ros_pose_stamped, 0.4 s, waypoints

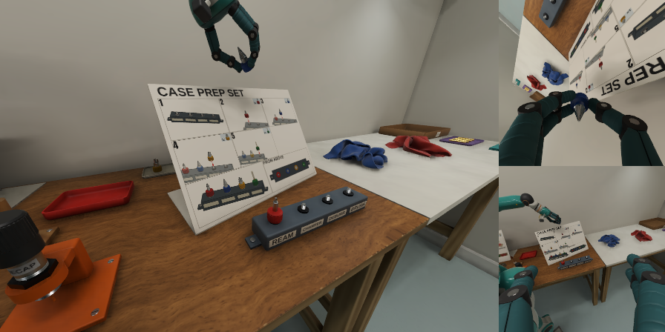R 276 -248 431, 58 74 -35, 78 -62 -3, 126, tips 0 -75 146, 12 74 147, -12 74 147. L 504 356 316, 65 -8 -76, -29 89 -34, 17, tips 0 17 145, 12 -17 146, -12 -18 146. Head 41 22. Camera 179 60 241, 70 60 -38, 65 -76 0
right_pose: {position: {x: 0.2762, y: -0.2478, z: 0.4307}, orientation: {x: -0.744, y: -0.348, z: -0.508, w: 0.260}}
right_gripper: {position: 0.1261}
right_thumb: {thumb_x: 0.0000, thumb_y: -0.0749, thumb_z: 0.1456}
right_index: {index_x: 0.0115, index_y: 0.0736, index_z: 0.1467}
right_middle: {middle_x: -0.0115, middle_y: 0.0736, middle_z: 0.1467}
left_pose: {position: {x: 0.5044, y: 0.3559, z: 0.3162}, orientation: {x: -0.201, y: 0.915, z: -0.115, w: 0.330}}
left_gripper: {position: 0.0169}
left_thumb: {thumb_x: 0.0000, thumb_y: 0.0166, thumb_z: 0.1448}
left_index: {index_x: 0.0115, index_y: -0.0167, index_z: 0.1456}
left_middle: {middle_x: -0.0115, middle_y: -0.0180, middle_z: 0.1460}
head: {pan: 0.708, tilt: 0.391}

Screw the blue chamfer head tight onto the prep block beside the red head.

right_pose: {position: {x: 0.2766, y: -0.2481, z: 0.4300}, orientation: {x: -0.744, y: -0.348, z: -0.508, w: 0.261}}
left_pose: {position: {x: 0.4689, y: 0.2199, z: 0.2257}, orientation: {x: -0.120, y: 0.980, z: -0.077, w: 0.138}}
left_gripper: {position: 0.0018}
left_thumb: {thumb_x: 0.0000, thumb_y: 0.0051, thumb_z: 0.1403}
left_index: {index_x: 0.0115, index_y: -0.0106, index_z: 0.1436}
left_middle: {middle_x: -0.0115, middle_y: -0.0066, middle_z: 0.1427}
